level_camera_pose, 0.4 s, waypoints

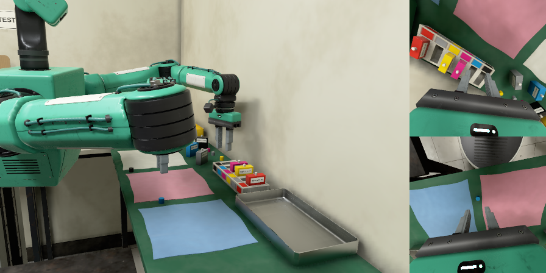R -111 317 891, 0 100 0, -34 0 94, 34. L 72 320 1117, 1 100 -1, -67 1 74, 34. Base. Camera 428, 1 25 97, 100 -2 0
R472579473500600500466500594034 L518580529501600499433501574034 B500500500

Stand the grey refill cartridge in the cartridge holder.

L500582558500600501413500550038
